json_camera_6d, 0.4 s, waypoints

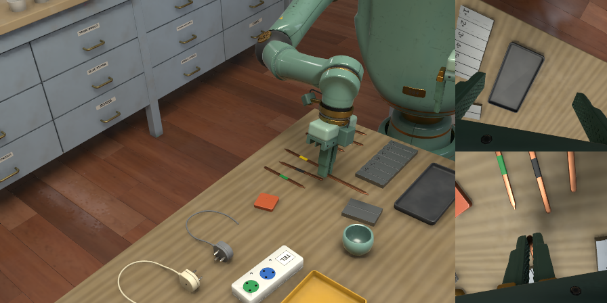R 210 39 1192, -7 88 47, 70 -29 66, 7. L 485 -79 1111, 7 80 59, 86 26 -45, 110. Camera 1607, -7 -80 -59
{"right": {"position": [0.210, 0.039, 1.192], "rotation": [-0.715, -0.373, 0.592, 0.696, -0.294, 0.655], "gripper": 0.007}, "left": {"position": [0.485, -0.079, 1.111], "rotation": [0.511, -0.541, 0.668, 0.857, 0.257, -0.447], "gripper": 0.110}}

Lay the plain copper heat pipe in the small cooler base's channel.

{"right": {"position": [0.228, 0.083, 1.155], "rotation": [-0.836, -0.272, 0.477, 0.545, -0.304, 0.781], "gripper": 0.000}, "left": {"position": [0.485, -0.079, 1.111], "rotation": [0.511, -0.541, 0.668, 0.857, 0.257, -0.447], "gripper": 0.110}}
